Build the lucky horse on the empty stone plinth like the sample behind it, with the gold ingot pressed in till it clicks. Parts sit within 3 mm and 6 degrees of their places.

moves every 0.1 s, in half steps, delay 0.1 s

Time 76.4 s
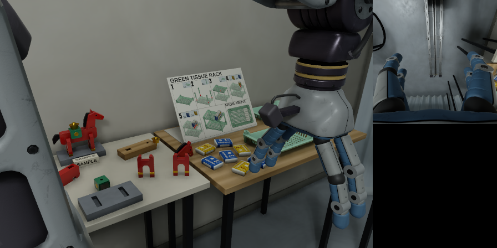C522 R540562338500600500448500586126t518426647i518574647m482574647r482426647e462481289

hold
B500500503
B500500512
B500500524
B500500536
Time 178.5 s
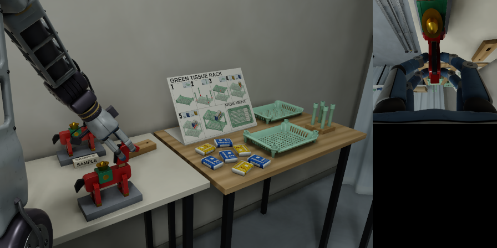C522 R454599437543586529444500583016t519483645i518516645m482516646r482483645e427482349

R500512500
R498508501
R499504498
hold
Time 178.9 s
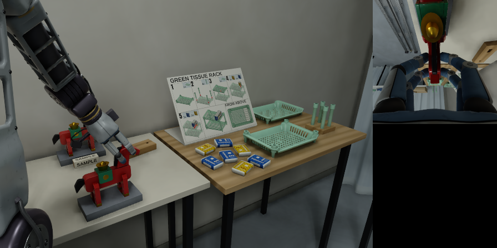C522 R453602437543586529444500583016t519483645i518516645m482516646r482483645e427482351

R500500500
hold
Rt500510496i500485494m500484493r500517493
Rt500503499i500495498m500494498r500506498
R500498500t500499500i500501500m500501500r500499500
hold
R500500500
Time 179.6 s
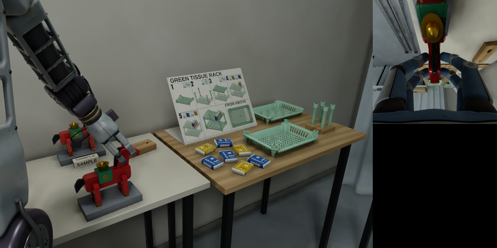C522 R453602437543586529444500583020t519482646i518517646m482518646r482482646e427482351

Rt500499500i500501500m500501500r500499500
Rt500497500i500502500m500502500r500497500
R500498500t500492500i500508500m500508500r500493500
R500494500t500489500i500511500m500511500r500490500
R500486500t500490501i500512501m500512501r500489501
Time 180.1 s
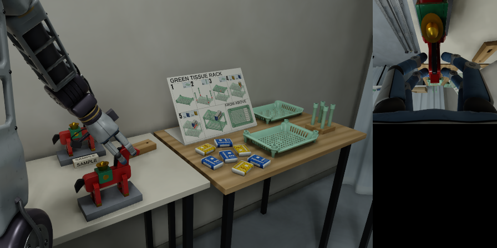C522 R453601437543586529444500583031t519476646i518522646m482523646r482477646e427482351

R500476500
R500464500t500497500
R500454500498500501500i500502500
R499442498493500508500t500499500
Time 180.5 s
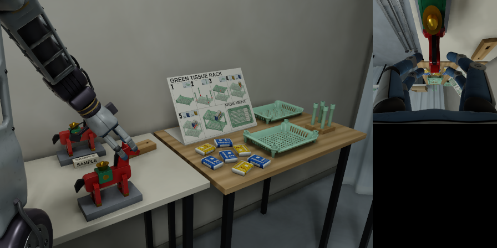C522 R453596437542586529444500583048t519468646i518532647m482532647r482468647e427481347

R498430497488500519500
R493424492479500531500
R489422493473500541500
R487428494471498542500
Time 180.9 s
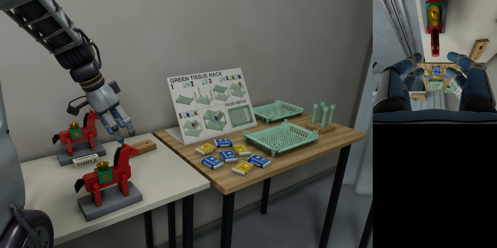C522 R452583436532593521445500583050t519467646i518533647m482533647r482468647e428480340

R490438494474498538500
R491456496479498531500
R494468497485500522500
R497484499493500511500
